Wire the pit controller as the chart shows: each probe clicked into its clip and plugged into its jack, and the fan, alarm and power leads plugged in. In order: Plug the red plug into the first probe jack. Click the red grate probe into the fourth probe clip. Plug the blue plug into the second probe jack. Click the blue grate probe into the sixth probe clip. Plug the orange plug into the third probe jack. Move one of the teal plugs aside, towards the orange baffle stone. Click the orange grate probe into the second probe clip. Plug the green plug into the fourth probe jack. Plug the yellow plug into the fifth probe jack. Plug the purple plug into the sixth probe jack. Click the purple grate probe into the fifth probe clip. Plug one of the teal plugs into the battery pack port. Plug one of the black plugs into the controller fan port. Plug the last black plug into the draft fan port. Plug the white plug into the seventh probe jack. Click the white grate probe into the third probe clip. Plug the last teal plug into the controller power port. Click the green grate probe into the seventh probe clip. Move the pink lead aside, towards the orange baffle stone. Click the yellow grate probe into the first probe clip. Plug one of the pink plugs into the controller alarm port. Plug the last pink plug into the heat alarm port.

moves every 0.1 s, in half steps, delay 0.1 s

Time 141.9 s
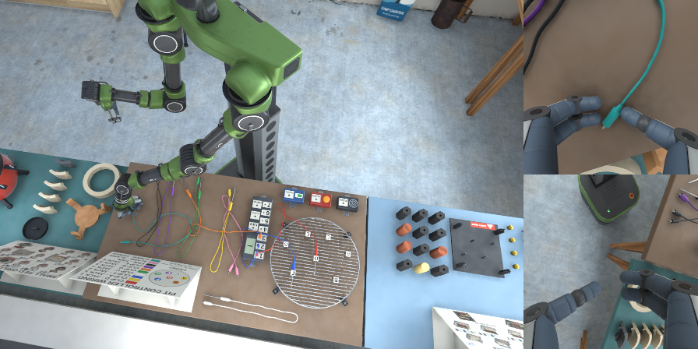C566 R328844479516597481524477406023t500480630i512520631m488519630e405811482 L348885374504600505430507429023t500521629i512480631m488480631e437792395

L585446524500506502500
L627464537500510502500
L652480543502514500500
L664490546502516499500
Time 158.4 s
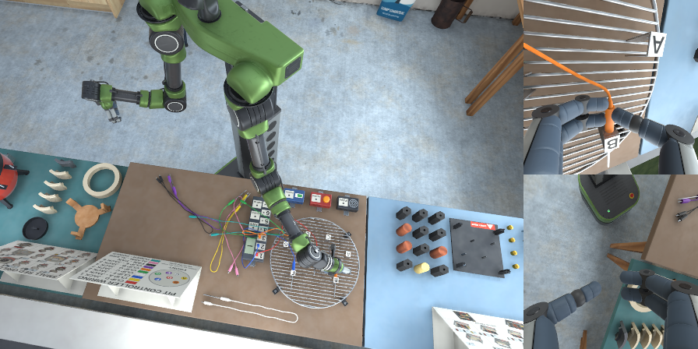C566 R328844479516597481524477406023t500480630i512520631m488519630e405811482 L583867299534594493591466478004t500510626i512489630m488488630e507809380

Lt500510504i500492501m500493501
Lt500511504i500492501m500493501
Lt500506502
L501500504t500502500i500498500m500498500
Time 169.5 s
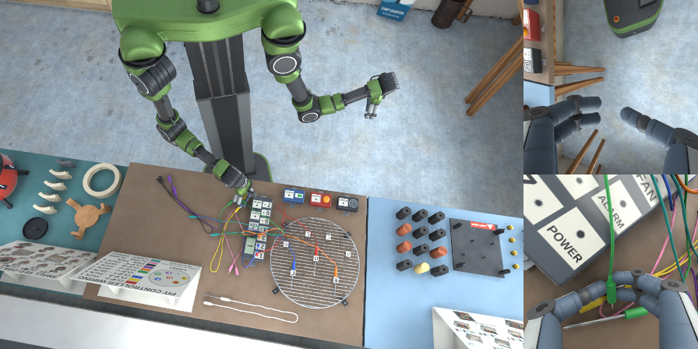C566 R482883380498591458434467432007t500487630i512511631m488513631e405811444 L630837477487596473511528595023t500521629i512480631m488481631e554806464

Rt500512492m500491495
Rt500511494
hold
Rt500510494
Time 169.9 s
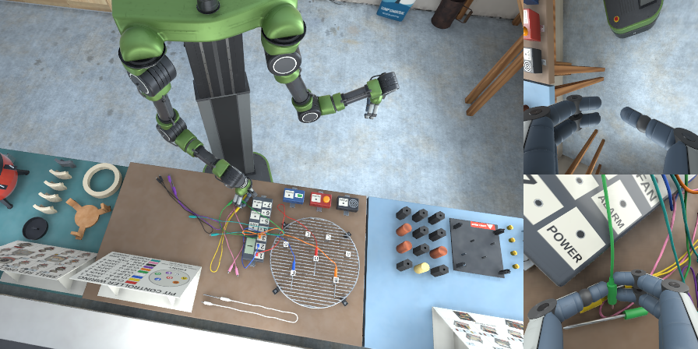C566 R482883380498591458434467432005t500490628i512510630m488512630e405811444 L630837477487596473511528595023t500521629i512480631m488481631e554806464

Rm500491496
hold
R498486500t500511493i500491495m500490495
R500464500
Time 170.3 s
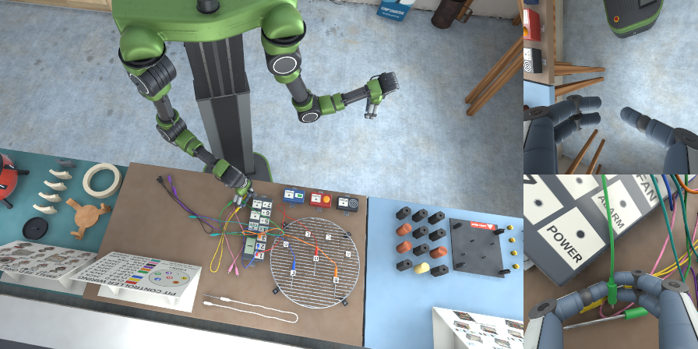C566 R482883380498591458434467432005t500490628i512510630m488512630e405811444 L630837477487596473511528595023t500521629i512480631m488481631e554806464

R502438492500494485500
R505416479499486463500
R512414460493474438500
R524422440484468417500
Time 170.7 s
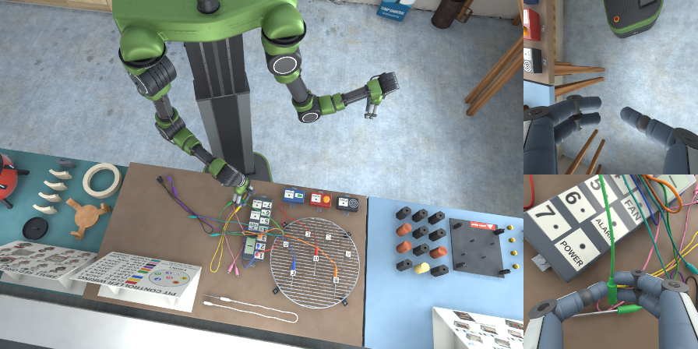C566 R483873378510591459434475429004t500490628i512510630m488512630e403811446 L630837477487596473511528595023t500521629i512480631m488481631e554806464

R538438423469466403500
R550454412456470398500
R556468403445480399500
R559476399438490404500
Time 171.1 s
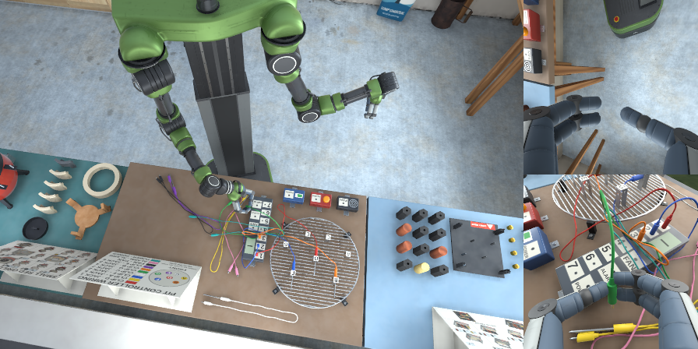C566 R491863367560565454442496419004t500490628i512510630m488512630e404811451 L630837477487595473511528595023t500521629i512480631m488481631e554806464

R556486401436500413500
R554496404434510427500
R543510422446514447500
R527526449464512470500
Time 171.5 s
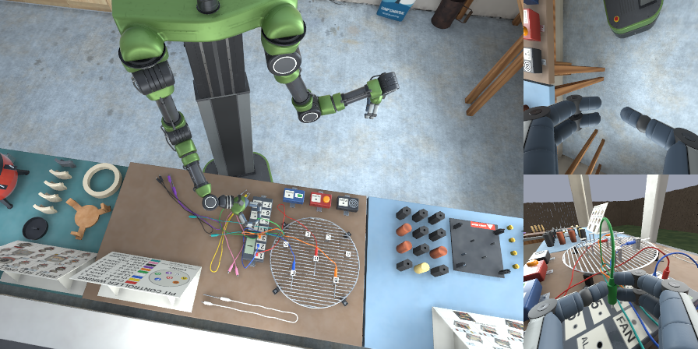C566 R502860351580513441441496419004t500490628i512510630m488512630e412812440 L630837477487596473511528595023t500521629i512480631m488481631e554806464

R515528475
R506520493
hold
hold
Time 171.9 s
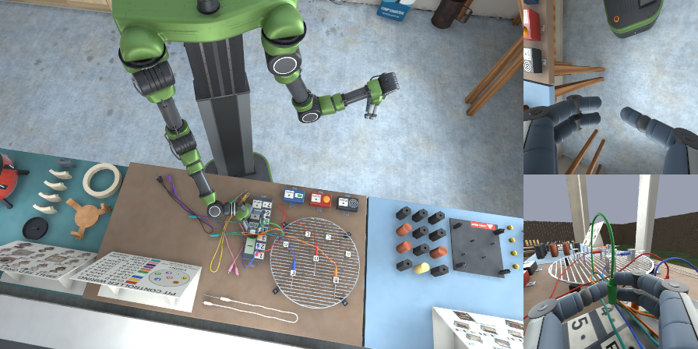C566 R505864346578499438438493422004t500490628i512510630m488512630e418811428 L630837477487596473511528595023t500521629i512480631m488481631e554806464

R498500501
hold
hold
R496500499503500505500
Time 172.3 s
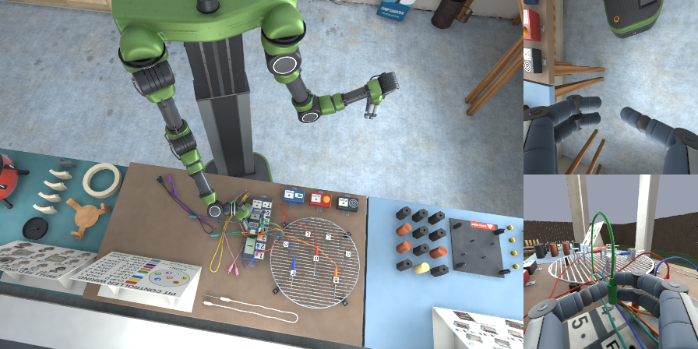C566 R505864346578499437438493422004t500490628i512510630m488512630e418811427 L630837477487596473511528595023t500521629i512480631m488481631e554806464

R496502499508502508500
R494506499513502514500
R492512500515502514500
R493514502
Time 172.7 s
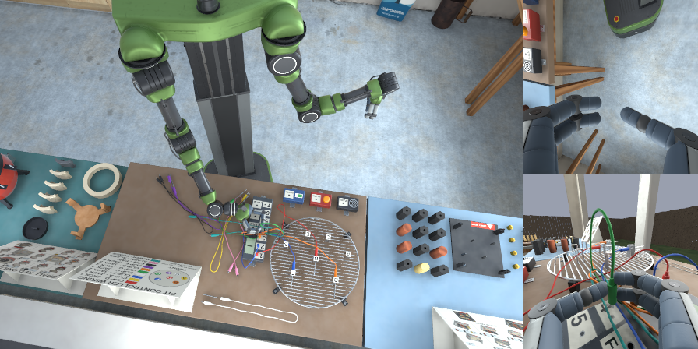C566 R505865345577506437437493422004t500490628i512510630m488512630e417811429 L630837477487596473511528595023t500521629i512480631m488481631e554806464

R497514505
R499510510
R500504516
R501500521
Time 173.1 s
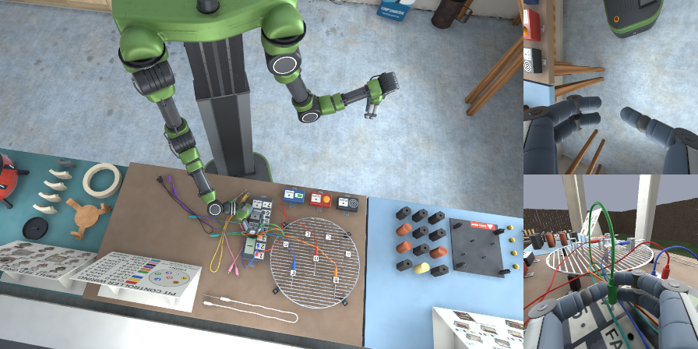C566 R505868346577511437437494422004t500490628i512510630m488512630e417812430 L630837477487596473511528595023t500521629i512480631m488481631e554806464

R501498521
R501494519500500500500
R500492515
R498488508
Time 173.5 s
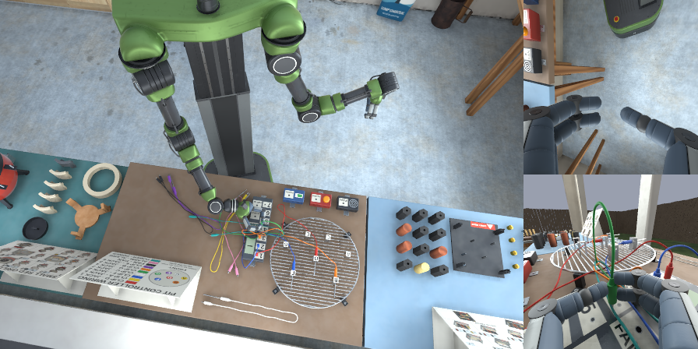C566 R505867349577511437437494422004t500490628i512510630m488512630e416812432 L630837477487596473511528595023t500521629i512480631m488481631e554806464

R498484501
R498484493
R497486489
R496490484
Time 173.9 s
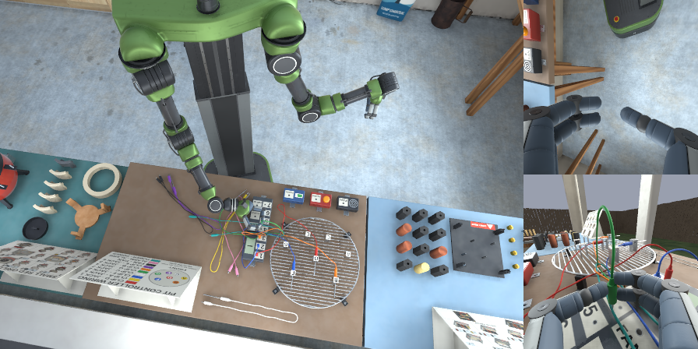C566 R505865349577511437437494422004t500490628i512510630m488512630e415812434 L630837477487596473511528595023t500521629i512480631m488481631e554806464

R496494484
R495496486
R496498491
hold
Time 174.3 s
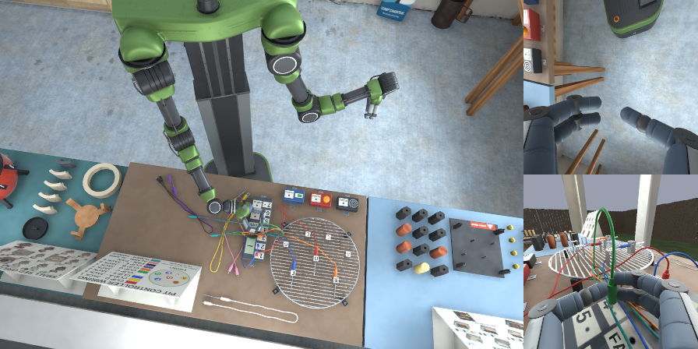C566 R505864346577511437437494422004t500490628i512510630m488512630e415812432 L630837477487596473511528595023t500521629i512480631m488481631e554806464

R496498499
hold
hold
hold
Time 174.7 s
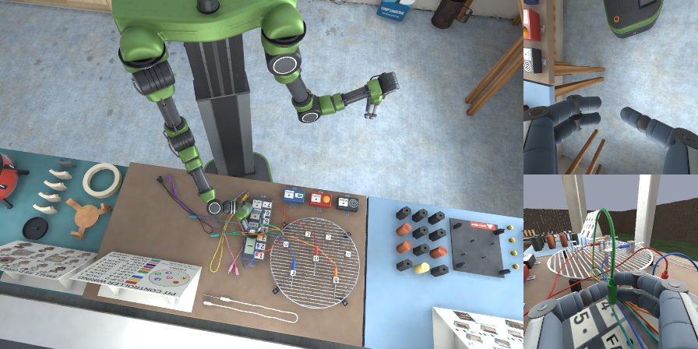C566 R504864346577511437437494422004t500490628i512510630m488512630e416812432 L630837477487596473511528595023t500521629i512480631m488481631e554806464

hold
hold
R499498504
hold
hold
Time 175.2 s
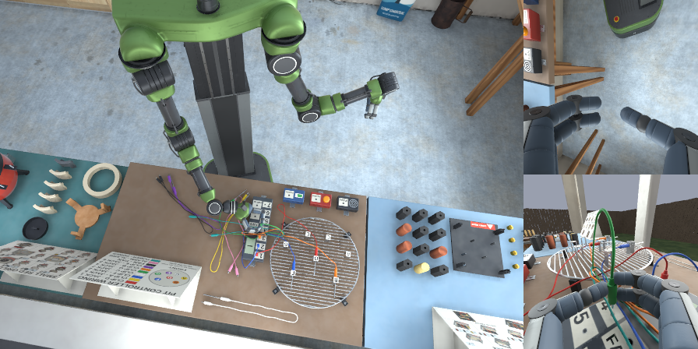C566 R504864346577511437437494422004t500490628i512510630m488512630e415812432 L630837477487596473511528595023t500521629i512480631m488481631e554806464

R498498501
hold
hold
R494500499
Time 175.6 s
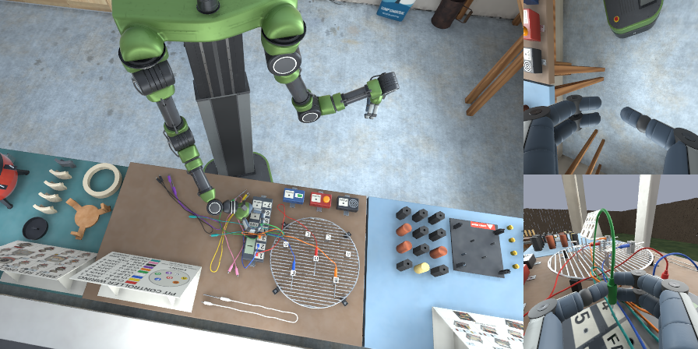C566 R504864346577511437437494422004t500490628i512510630m488512630e415812432 L630837477487596473511528595023t500521629i512480631m488481631e554806464

R490502498500500502500
R487504495
R485508492499500504500
R487512493
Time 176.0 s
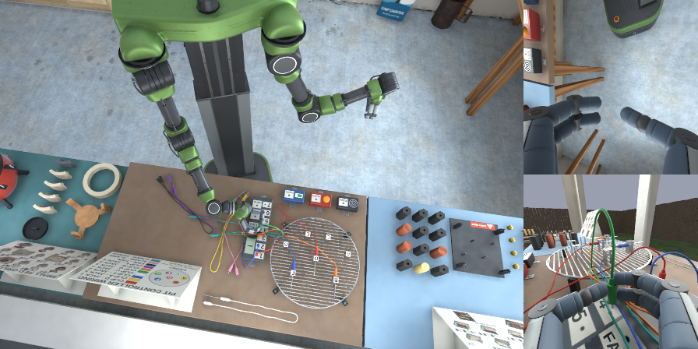C566 R503865345577511437437493422004t500490628i512510630m488512630e415812432 L630837477487596473511528595023t500521629i512480631m488481631e554806464

R489516495
R492514498
R496510499
hold
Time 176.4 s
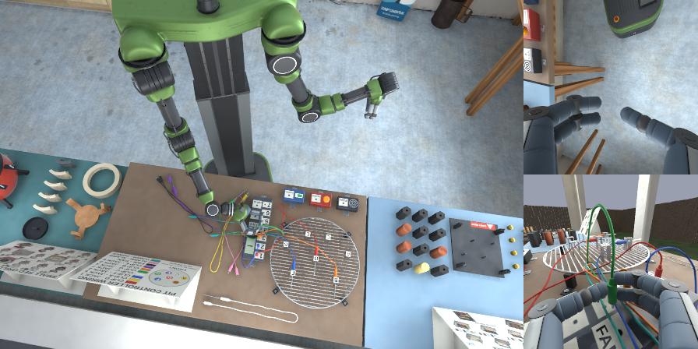C566 R502867344577512437437492422004t500490628i512510630m488512630e416812431 L630837477487596473511528595023t500521629i512480631m488481631e554806464

R499502504
R500500508
R498498514
R500498516
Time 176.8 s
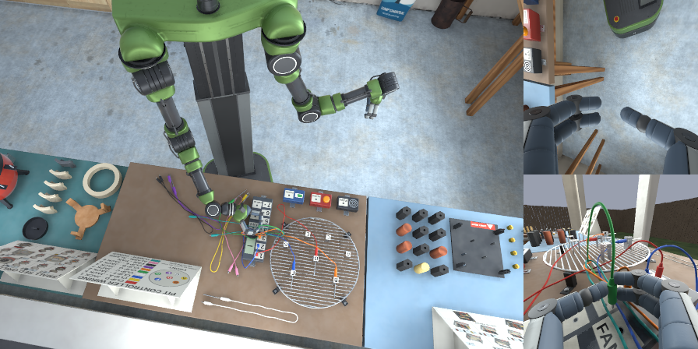C566 R502868345577512437437492422004t500490628i512510630m488512630e416812430 L630837477487596473511528595023t500521629i512480631m488481631e554806464

R501498521
R501500521
R502500523
R502498523
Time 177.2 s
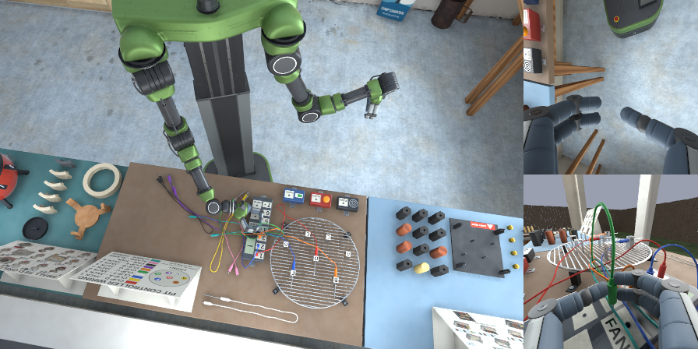C566 R502868348577512437437492422004t500490628i512510630m488512630e415812433 L630837477487596473511528595023t500521629i512480631m488481631e554806464

R501496521
R500492515
R498486508
R498482501
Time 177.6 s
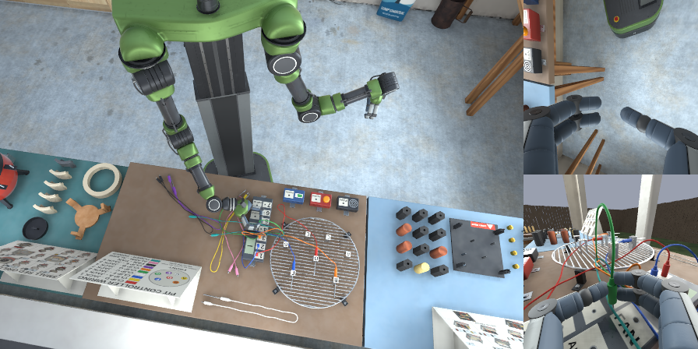C566 R503867351577512437437492422004t500490628i512510630m488512630e414812435 L630837477487596473511528595023t500521629i512480631m488481631e554806464

R497482495
R501486490
R502490484
R504494483
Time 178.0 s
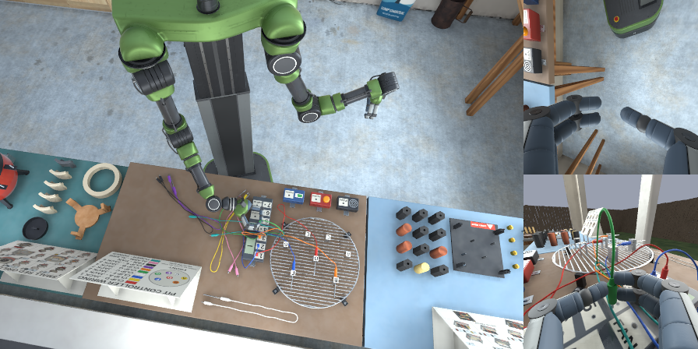C566 R503865350577512437437492422004t500490628i512510630m488512630e413812436 L630837477487596473511528595023t500521629i512480631m488481631e554806464

R503496482
R502498484
R501498488
hold
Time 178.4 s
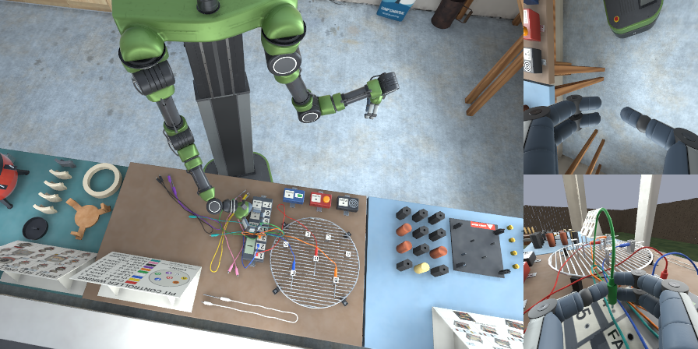C566 R504864347577512437437492422004t500490628i512510630m488512630e415812434 L630837477487596473511528595023t500521629i512480631m488481631e554806464

R499498498
hold
hold
R498502501502500499500
R498506501504500499500
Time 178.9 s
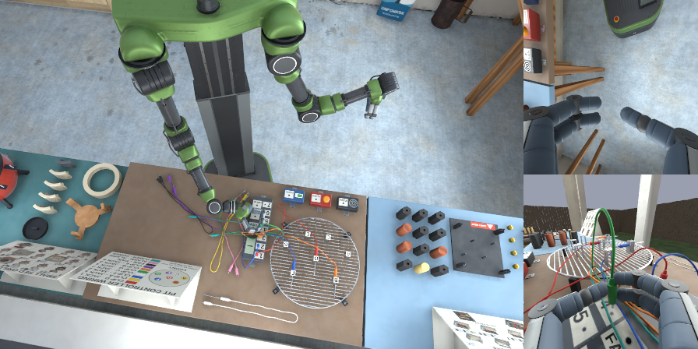C566 R504864346577512437437492422004t500490628i512510630m488512630e415812433 L630837477487596473511528595023t500521629i512480631m488481631e554806464

R497510503
R497512503
R500512502
R500510500
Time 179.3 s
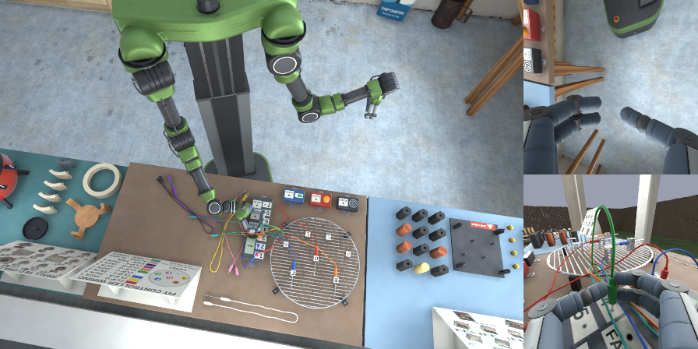C566 R504866346577513437437494422004t500490628i512510630m488512630e416812432 L630837477487596473511528595023t500521629i512480631m488481631e554806464

R500508500
R500504498
R500504498
R500502500
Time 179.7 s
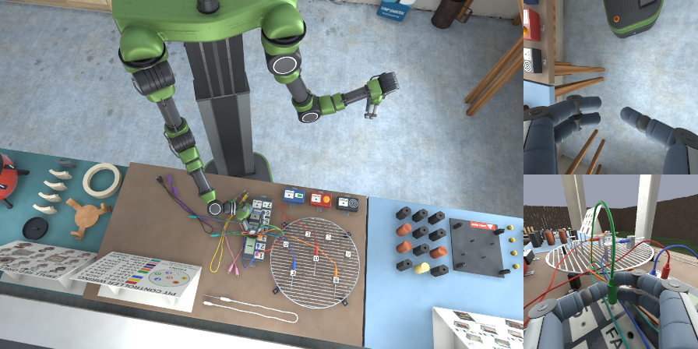C566 R504868346577513437437494422004t500490628i512510630m488512630e416812431 L630837477487596473511528595023t500521629i512480631m488481631e554806464

R500504502
R497504503
R495504503499500498500
hold
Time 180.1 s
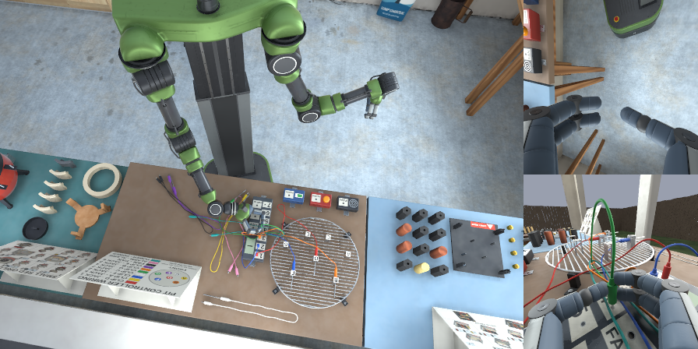C566 R505868346577513437437494422004t500490628i512510630m488512630e417812430 L630837477487596473511528595023t500521629i512480631m488481631e554806464

hold
hold
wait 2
R497502503494498492500
R497504503487498486500
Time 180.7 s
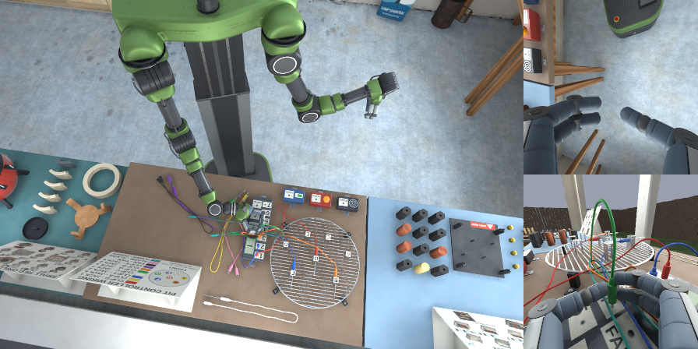C566 R504869346577512437437494422004t500490628i512511630m488512630e417812430 L630837477487596473511528595023t500521629i512480631m488481631e554806464

R497506503489500487500
R498510501
R497512503
R497514503
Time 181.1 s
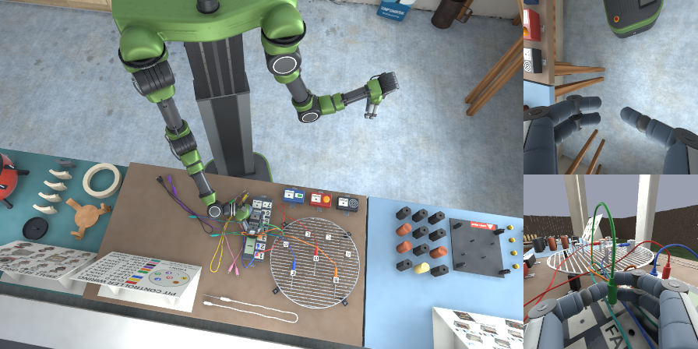C566 R504869346578504437437494422004t500490627i512511630m488512630e418811426 L630837477487596473511528595023t500521629i512480631m488481631e554806464

R497514503
R497516503
R497518503500500500500
R497520503
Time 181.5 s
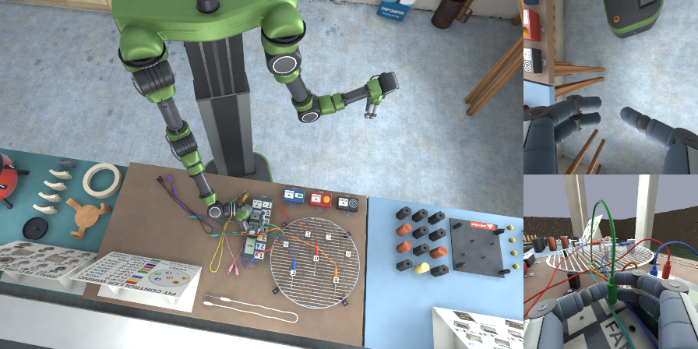C566 R504870346578503437437493422004t500490627i512511630m488512630e419811425 L630837477487595473511528595023t500521629i512480631m488481631e554806464

R497520505
hold
hold
hold
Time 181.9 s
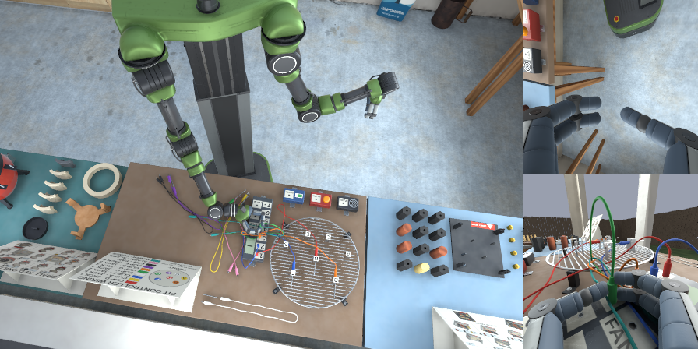C566 R504871346578503437437493423004t500490627i512511630m488512630e420811424 L630837477487595473511528595023t500521629i512480631m488481631e554806464

R497506503
R498500501t500506496i500495496m500494496
R498498501t500497500i500502499m500501499
Rt500491502i500508500m500506500
